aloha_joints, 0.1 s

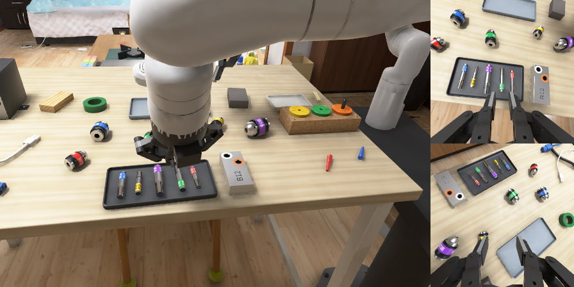R joints 4 39 -24 65 7 54 43, 694 -83 157, 32 29 -90, 88 -43 18, 48. L joints -3 57 -2 37 -29 85 77, 740 196 109, 5 -51 -86, -96 -27 11, 22. Camera 707 609 413, -5 -83 -56, -100 3 5
[-0.047, 0.993, -0.038, 0.644, -0.506, 1.479, 1.338, 0.26, 0.077, 0.678, -0.424, 1.137, 0.130, 0.949, 0.743, 0.57]

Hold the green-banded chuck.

[-0.048, 0.992, -0.038, 0.649, -0.506, 1.476, 1.339, 0.26, 0.164, 0.805, -0.424, 0.926, 0.213, 1.019, 0.873, 0.57]
